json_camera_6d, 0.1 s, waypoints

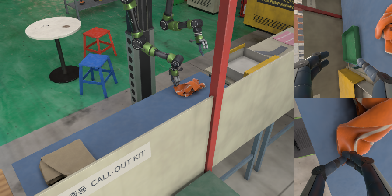R 235 -111 2317, 15 88 44, 53 31 -79, 0, tips 0 0 142, 12 6 146, -12 14 144. L 451 -371 2214, 24 86 -45, -7 48 87, 70, tips 0 44 146, 12 -43 147, -12 -43 146. Base. Camera 1367, -4 -80 -60
{"right": {"position": [0.235, -0.111, 2.317], "rotation": [0.836, -0.353, 0.419, 0.527, 0.309, -0.791], "gripper": 0.000, "thumb": [0.000, 0.000, 0.142], "index": [0.012, 0.006, 0.146], "middle": [-0.012, 0.014, 0.144]}, "left": {"position": [0.451, -0.371, 2.214], "rotation": [-0.967, 0.181, -0.180, -0.072, 0.483, 0.873], "gripper": 0.070, "thumb": [0.000, 0.044, 0.146], "index": [0.012, -0.043, 0.147], "middle": [-0.012, -0.043, 0.146]}, "base": [0.000, 0.000, 0.000]}

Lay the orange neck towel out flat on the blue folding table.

{"right": {"position": [0.240, -0.135, 2.284], "rotation": [0.837, -0.352, 0.420, 0.504, 0.193, -0.842], "gripper": 0.000, "thumb": [0.000, 0.023, 0.125], "index": [0.012, -0.018, 0.132], "middle": [-0.012, -0.004, 0.136]}, "left": {"position": [0.451, -0.370, 2.214], "rotation": [-0.965, 0.185, -0.184, -0.074, 0.480, 0.874], "gripper": 0.070, "thumb": [0.000, 0.044, 0.146], "index": [0.012, -0.043, 0.147], "middle": [-0.012, -0.043, 0.146]}, "base": [0.000, 0.000, 0.000]}
